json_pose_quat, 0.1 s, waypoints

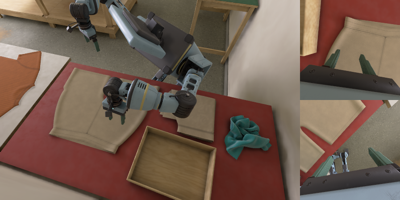R 449 -293 194, 0 0 -100, 0 -100 0, 110. L 629 177 103, 24 14 -96, 43 -90 -3, 60. Base. Camera 729 538 833, -36 -39 -85, -73 68 0
{"right": {"position": [0.449, -0.293, 0.194], "rotation": [0.000, -1.000, 0.000, -0.001], "gripper": 0.110}, "left": {"position": [0.629, 0.177, 0.103], "rotation": [0.044, -0.966, -0.216, -0.135], "gripper": 0.060}, "base": [0.000, 0.000, 0.000]}

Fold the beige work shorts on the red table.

{"right": {"position": [0.449, -0.293, 0.193]}, "left": {"position": [0.673, 0.203, 0.082], "rotation": [0.049, -0.955, -0.248, -0.157], "gripper": 0.051}}
